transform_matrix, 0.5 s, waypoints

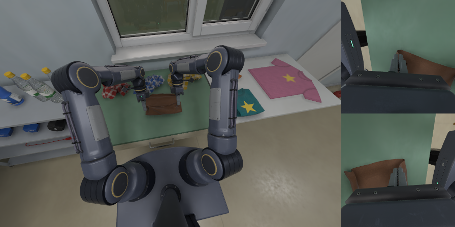R 459 -141 810, -47 0 -88, -88 0 47, 2. L 452 81 811, -47 0 -88, 88 0 -47, 2. Base. Head -10 60. Camera 39 -12 1432, 49 -9 -87, -18 -98 0
right matrix: -0.004 -0.883 -0.470 0.459 -1.000 0.004 0.001 -0.141 0.001 0.470 -0.883 0.810; gripper: 0.002
left matrix: 0.001 0.884 -0.467 0.452 1.000 -0.002 -0.001 0.081 -0.002 -0.467 -0.884 0.811; gripper: 0.002
base: 0.000 0.000 0.000
head: -0.178 1.051

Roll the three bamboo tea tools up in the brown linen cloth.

right matrix: -0.003 -0.765 -0.644 0.470 -1.000 0.005 -0.001 -0.141 0.004 0.644 -0.765 0.800; gripper: 0.003
left matrix: 0.002 0.767 -0.642 0.465 1.000 0.000 0.003 0.081 0.002 -0.642 -0.767 0.803; gripper: 0.003
